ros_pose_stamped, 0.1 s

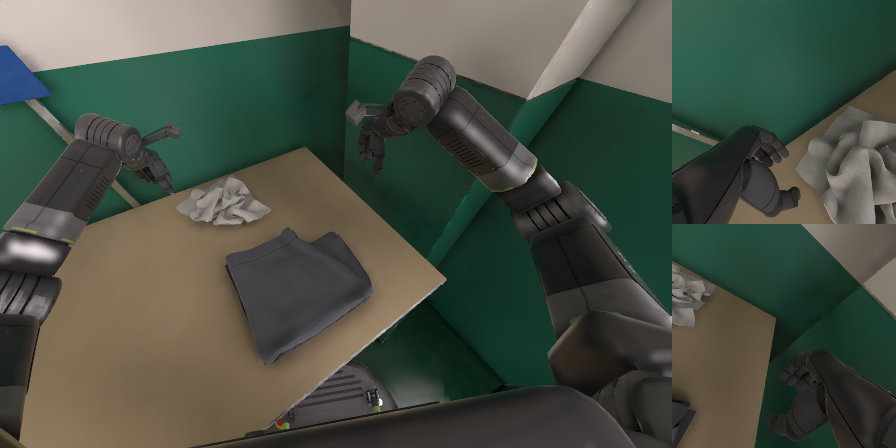R 543 -159 222, 0 0 -100, 99 17 0, 49, tips 15 15 125, 21 79 126, 4 79 126, -13 80 122, -28 82 109. L 648 392 127, 0 -1 -100, -89 -46 0, 44, tips 15 -17 124, 21 -76 125, 4 -76 125, -12 -77 122, -27 -79 110. Base. Head -8 48. Camera 99 -10 556, 62 -9 -78, -14 -99 1
right_pose: {position: {x: 0.5426, y: -0.1590, z: 0.2224}, orientation: {x: -0.644, y: -0.765, z: -0.001, w: 0.003}}
right_gripper: {position: 0.0492}
right_thumb: {thumb_x: 0.0150, thumb_y: 0.0148, thumb_z: 0.1246}
right_index: {index_x: 0.0208, index_y: 0.0788, index_z: 0.1257}
right_middle: {middle_x: 0.0038, middle_y: 0.0790, middle_z: 0.1256}
right_ring: {ring_x: -0.0126, ring_y: 0.0797, ring_z: 0.1216}
right_little: {little_x: -0.0280, little_y: 0.0817, little_z: 0.1092}
left_pose: {position: {x: 0.6477, y: 0.3918, z: 0.1267}, orientation: {x: 0.856, y: -0.518, z: 0.001, w: 0.003}}
left_gripper: {position: 0.0437}
left_thumb: {thumb_x: 0.0150, thumb_y: -0.0173, thumb_z: 0.1239}
left_index: {index_x: 0.0212, index_y: -0.0759, index_z: 0.1251}
left_middle: {middle_x: 0.0038, middle_y: -0.0761, middle_z: 0.1251}
left_ring: {ring_x: -0.0122, ring_y: -0.0770, ring_z: 0.1216}
left_little: {little_x: -0.0271, little_y: -0.0786, little_z: 0.1095}
base: {forward: 0.0000, left: 0.0000, turn_left: 0.000}
head: {pan: -0.139, tilt: 0.837}

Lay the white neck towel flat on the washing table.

right_pose: {position: {x: 0.5427, y: -0.1592, z: 0.2223}, orientation: {x: -0.644, y: -0.765, z: -0.001, w: 0.003}}
right_thumb: {thumb_x: 0.0151, thumb_y: 0.0148, thumb_z: 0.1245}
right_index: {index_x: 0.0208, index_y: 0.0790, index_z: 0.1257}
right_middle: {middle_x: 0.0039, middle_y: 0.0791, middle_z: 0.1256}
right_ring: {ring_x: -0.0126, ring_y: 0.0795, ring_z: 0.1216}
right_little: {little_x: -0.0280, little_y: 0.0819, little_z: 0.1092}
left_pose: {position: {x: 0.6618, y: 0.3990, z: 0.0939}, orientation: {x: 0.874, y: -0.486, z: 0.000, w: -0.001}}
left_gripper: {position: 0.0439}
left_thumb: {thumb_x: 0.0151, thumb_y: -0.0170, thumb_z: 0.1239}
left_index: {index_x: 0.0212, index_y: -0.0762, index_z: 0.1251}
left_middle: {middle_x: 0.0038, middle_y: -0.0760, middle_z: 0.1251}
left_ring: {ring_x: -0.0123, ring_y: -0.0769, ring_z: 0.1216}
left_little: {little_x: -0.0270, little_y: -0.0785, little_z: 0.1095}
base: {forward: -0.0001, left: 0.0000, turn_left: 0.000}
